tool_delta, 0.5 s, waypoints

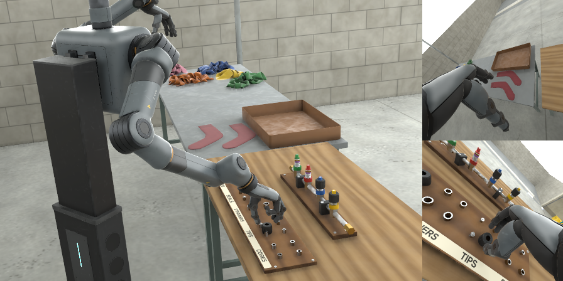R 117 791 1466, 0 100 -1, 97 1 25, 39, tips 16 19 123, 26 74 125, 6 74 125, -13 40 67. L -218 310 2186, 0 100 0, -61 0 -79, 96, tips 17 13 122, 29 -106 123, 6 -107 125, -18 -107 121. Base. Camera 841, -2 34 94, 100 7 0

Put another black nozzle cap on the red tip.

R501501517499501500492t501504501i499494500m500494500r500500500 L500500500 B500500500
